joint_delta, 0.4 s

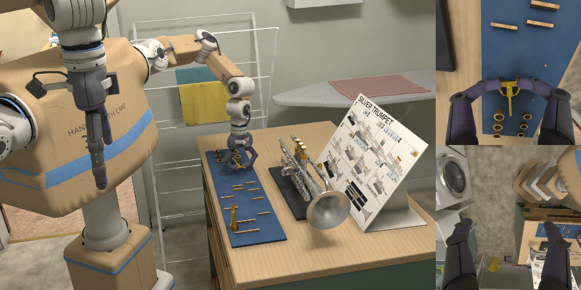R joints 163 27 -124 105 -84 61 27, 297 -258 480, 0 0 -100, -57 82 0, 126, tips 0 -74 146, 0 74 147. L joints 22 87 -59 108 -54 -13 149, 206 509 25, 1 -1 -100, -72 -69 0, 24, tips 0 22 130, 0 -19 130. Torso joints 628. Base. Camera 728 -716 784, -40 80 -44, 91 42 -6

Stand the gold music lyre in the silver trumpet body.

L522641483516644723536485t500498499i500504498 B500500500
